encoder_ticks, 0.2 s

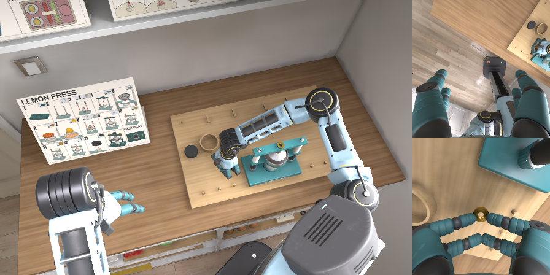R joints 101 40 -123 105 -87 59 71, 452 -154 911, 1 6 -100, -99 17 0, 14, tips 18 -15 109, 19 15 108, -19 7 108, -19 -6 108. L joints 160 36 -129 74 -42 115 -60, 412 262 1386, 0 0 -100, 0 -100 0, 112, tips 19 66 131, 19 -66 131, -19 -66 131, -19 66 131. Torso joints 757. Base. Camera 173 210 2047, 33 -32 -89, -69 -72 0
3193,2500,646,3240,1052,2722,2859,14,18,-15,109,19,15,108,-19,7,108,-19,-6,108,3870,2452,585,2888,1571,3353,1362,112,19,66,131,19,-66,131,-19,-66,131,-19,66,131,757,0,0,2048

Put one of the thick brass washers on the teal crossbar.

3262,2526,666,3277,1106,2778,2848,0,18,-14,108,19,12,107,-19,5,107,-19,-3,106,3870,2453,585,2889,1571,3353,1362,112,19,66,131,19,-66,131,-19,-66,131,-19,66,131,757,0,0,2048
